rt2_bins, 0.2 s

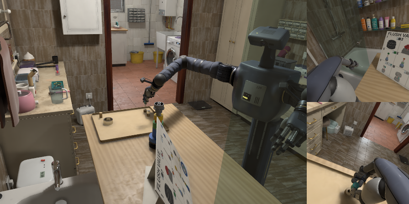R 427 -564 84, 21 -9 -97, -37 -93 1, 8, tips 15 35 124, 24 58 126, 6 58 126, -9 40 62, -21 40 55. L 529 341 291, 41 -26 -88, -83 -51 -23, 96, tips 15 13 123, 24 -105 124, 6 -106 125, -10 -40 66, -21 -39 59. Base. Camera 1275 635 727, -55 -73 -40, -81 59 4

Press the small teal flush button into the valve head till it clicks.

0 136 144 158 128 128 147 255 128 128 128 128 128 128 128 128 128 128 128 126 128 128 127 128 128 128 128 128 128 0 128 128 128 128 128 128 128 128 128 128 128 128 128 128 128 128 128 128
